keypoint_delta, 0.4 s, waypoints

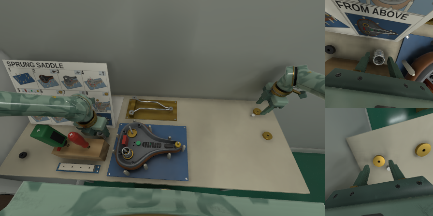R 492 580 392, -2 100 1, -7 0 -100, 55. L -274 586 255, 1 100 0, 99 -1 -13, 50. Base. Camera 615, 0 83 56, 100 0 0

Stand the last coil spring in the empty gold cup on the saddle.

R500500500 L499502500502501500502501501 B500500500
